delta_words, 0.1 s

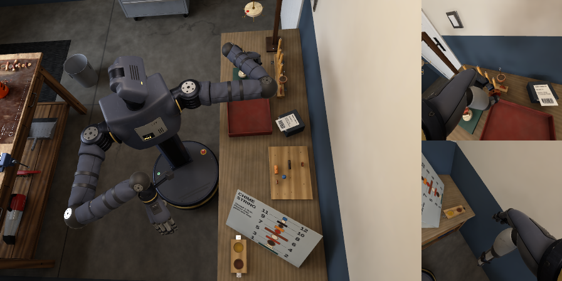R -302 1161 173, 0 100 0, 43 0 -90, 96, tips 15 -12 123, 21 106 124, 4 106 125, -13 107 122, -28 104 102. L 98 1323 948, 27 91 -33, -77 0 -64, 0, tips 18 -37 124, 19 -56 126, 7 -45 63, -10 -43 56, -22 -42 51. Camera 2424, -11 92 38, 99 12 0

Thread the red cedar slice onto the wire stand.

R right 0 L left 18 up 11 away 49 ccw 3t502482493i501517493m500500500r500500500l501501501
